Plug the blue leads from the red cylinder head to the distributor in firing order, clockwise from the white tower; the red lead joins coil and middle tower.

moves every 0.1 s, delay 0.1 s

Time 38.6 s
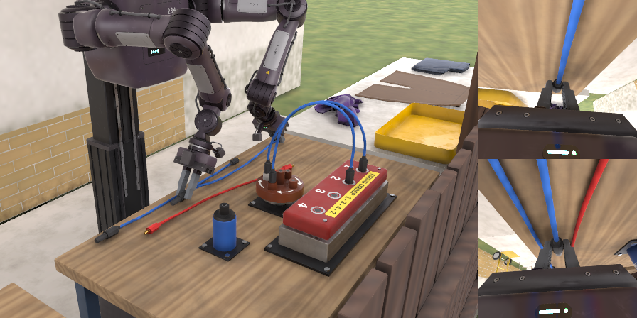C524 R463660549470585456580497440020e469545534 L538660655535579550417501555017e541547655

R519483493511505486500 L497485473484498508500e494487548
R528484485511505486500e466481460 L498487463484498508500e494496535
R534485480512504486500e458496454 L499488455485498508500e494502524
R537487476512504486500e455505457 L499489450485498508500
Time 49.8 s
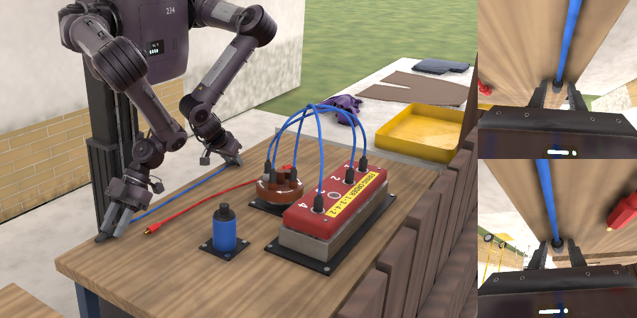C524 R422664508462574445582500443036e440556502 L498664615536577552418500557036e512552599

hold
hold
hold
hold
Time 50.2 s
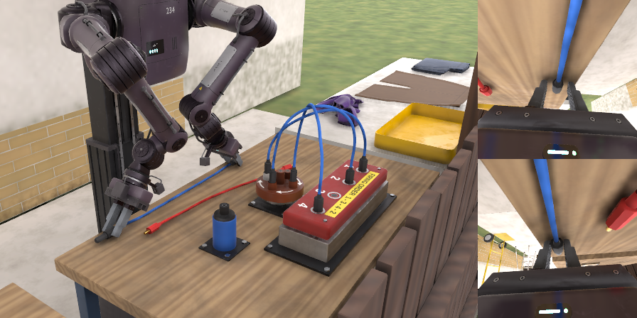C524 R423664508461574445582500443021e439556502 L498664615536577552418500557036e512552599

hold
hold
hold
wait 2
R500497502501501498500 L499498501498500501500
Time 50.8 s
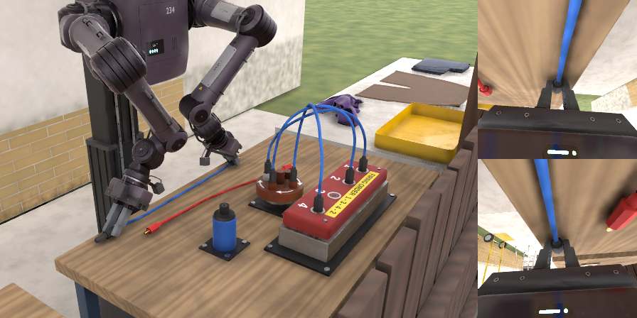C524 R423664508462574445582500443020e439556502 L498664615536577552418500557017e512552599

R501494502502502496500 L499495500495499502500
R502489503503504493500 L498490499491498503500
R503485504505506489500 L497486498488497505500
R507483505506507486500 L498484496486496506500
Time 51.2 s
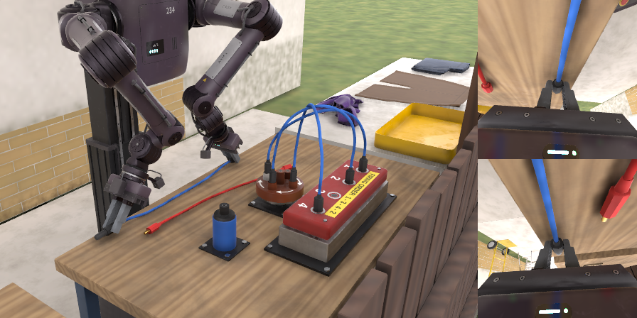C524 R423661508465579450579496439020e435552499 L498661615532583545417502556017e516548602

R513482506506508486500 L500484493484495506500
R526484506507508486500 L504486488484496506500
R538486506507508486500e477481496 L508489485485496505500e523485537
R547487505506507486500 L512491482486496505500e525495543
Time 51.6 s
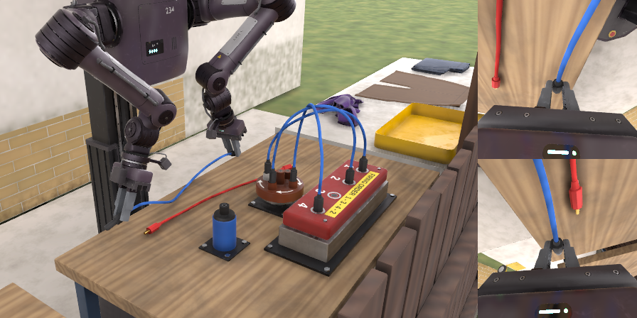C524 R432654510479590462569486429020e418542493 L499654610522594526413507549017e527537615

R552487505506507486500e489496498 L514491481486496505500e523501546
R553488505507508486500e488504497 L515491481486496505500e519502546
R552488504506508486500 L514492481486497505500e514500542
R552488504506508485500 L513491480486497505500e510499539
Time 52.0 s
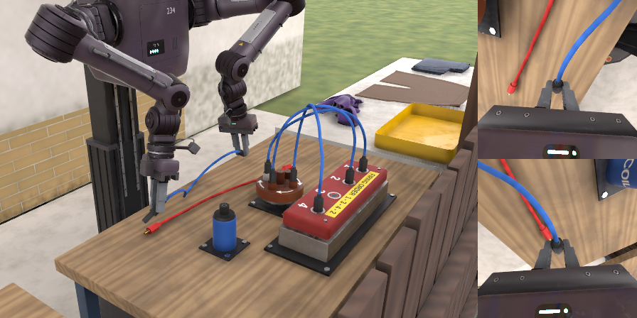C524 R455648512494596473556481420020e413539492 L505651601514599506410510541017e536536635

R553487505507507485500 L513490480486496505500e509504542
R553487504507507486500 L514491480486496505500e507511542
R553486504506508486500 L515491481486496505500e504510539
R553486504506508486500 L515490481486496505500
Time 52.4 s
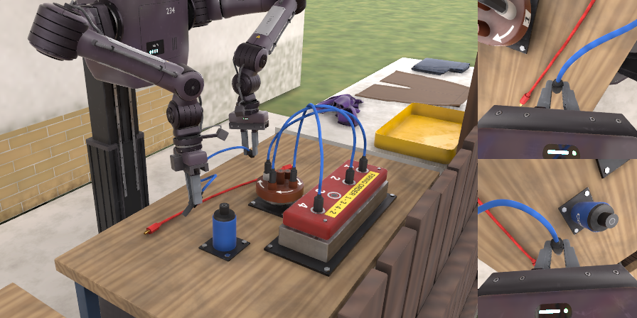C524 R479643513513598482542479412020e414538493 L512647592507599486407511534017e540538653

R553487504506508485500 L514490480486496505500
R553487504506508485500 L514490480486496505500
R552486503506507486500 L514490480486497505500
R552485503506507486500e517503504 L514490480486497505500
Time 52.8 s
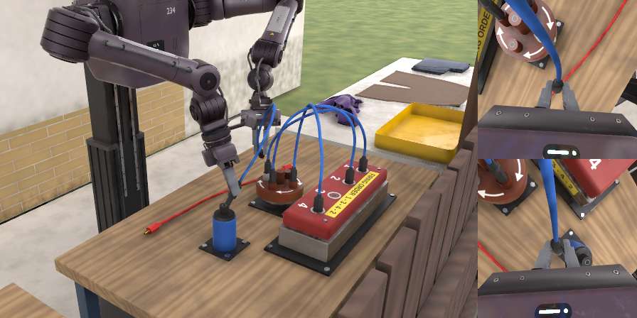C524 R503637515532594489526480405020e419540493 L519643583501594466404510526017e540541667

R552485503506508485500e516504504 L514489480486496505500
R553485503506508485500e519508505 L514488480486496505500
R552486503506507486500e520510506 L514489480486497505500
R552485503506507486500e520511507 L515489480486496505500
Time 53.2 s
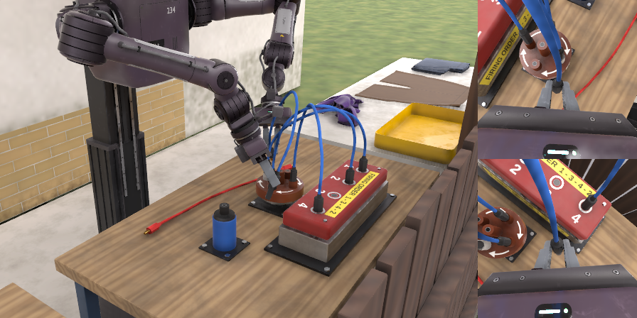C524 R527631516550586493511486402020e426542495 L525638573496584446402507519017e539544676

R552485502507508485500e521510508 L515488481486496505500
R551485502506508485500 L514488481486497504500
R548487502505507486500 L513490482487497504500
R539493502505506489500 L510495485489497504500
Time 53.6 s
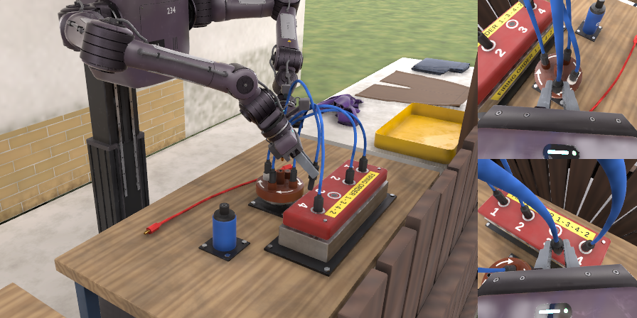C524 R550625517567574494497495400020e435546499 L533633565494571430401504512017e538548681

R528500501504504492500 L508501489492498503500
R515506500502503495500 L504507494495499501500
R505509500 L500510497498499500500
R500507500500500499500 L498508499
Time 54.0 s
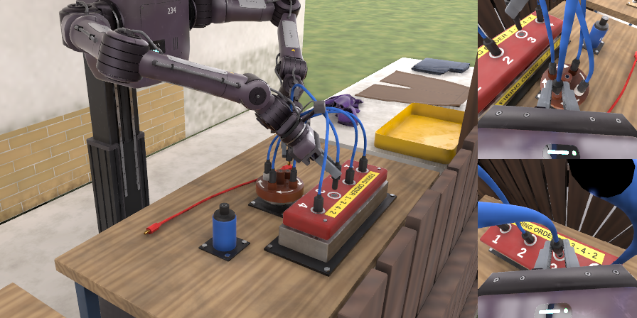C524 R562626518574567493491500400020e441552502 L536635561493563422400501509017e538552681

R498504500 L498504500e502500493
hold
R498500500 L499499500
hold
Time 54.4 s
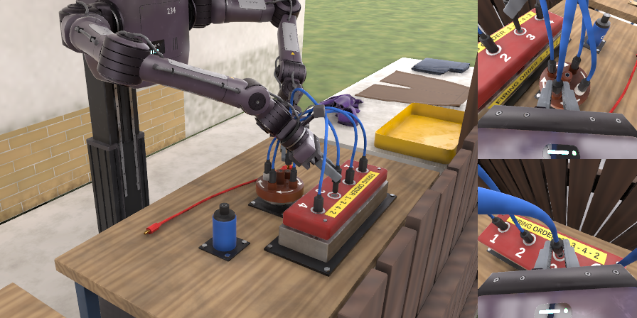C524 R562628518574567494491500400020e441554503 L536637560494563422400501509017e538553679

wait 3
R497499500 L498499500
R497499499 L498498499
hold
R498499500 L498499500
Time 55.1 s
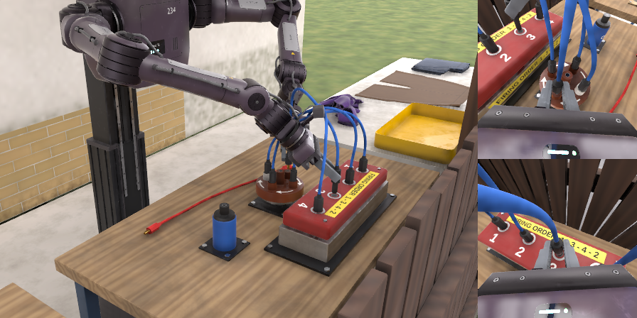C524 R561628517574567494491500400020e441554502 L536637560494563422400501509017e538553679

hold
hold
R499500500 L499501500
R499501500 L498502499
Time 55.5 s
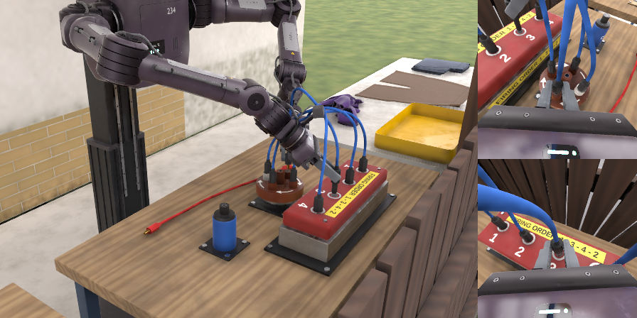C524 R561628517574567494491500400020e441554502 L536637560494563422400501509017e538553679

R499503500 L498503499
R498504500e505499503 L498505500
R498505500e505500503 L498505501
R499504500 L499505501
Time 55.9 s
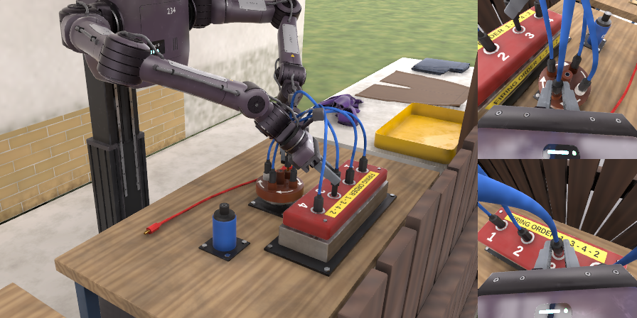C524 R561630517574567494491500400020e441554503 L535639560494563422400501509017e538554678

hold
hold
R498500500
hold
hold
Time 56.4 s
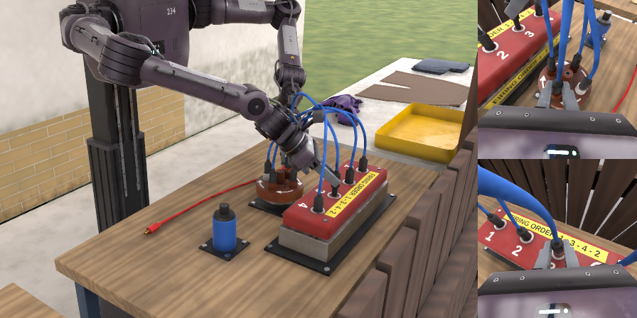C524 R561631517574567494491500400020e442554503 L536639560494562422400501509017e538555678

hold
R498506501 L498505500
R498513501 L498510500
R498516500 L499513500
